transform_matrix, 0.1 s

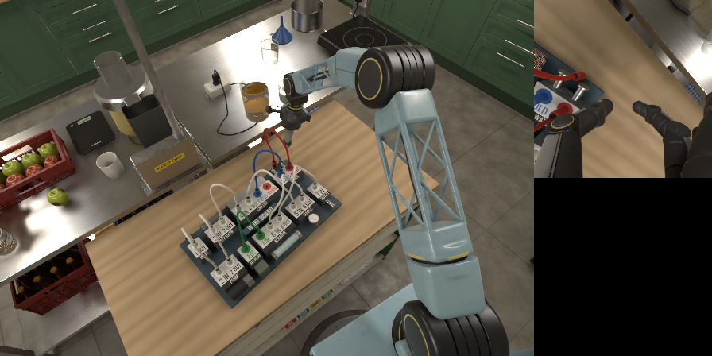R 860 -123 93, 8 10 -99, 75 -67 -1, 31, tips 0 -28 176, 30 125 157, 0 26 178, -30 125 157. Base. Camera 121 306 1087, 51 -22 -83, -48 -87 -7
matrix: 0.661 0.746 0.082 0.860 0.739 -0.666 0.101 -0.123 0.130 -0.006 -0.991 0.093; gripper: 0.031; thumb: 0.000 -0.028 0.176; index: 0.030 0.125 0.157; middle: 0.000 0.026 0.178; ring: -0.030 0.125 0.157
base: 0.000 0.000 0.000

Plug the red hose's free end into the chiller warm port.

matrix: 0.771 0.631 -0.087 0.863 0.628 -0.775 -0.065 -0.116 -0.109 -0.004 -0.994 0.092; ring: -0.030 0.124 0.157
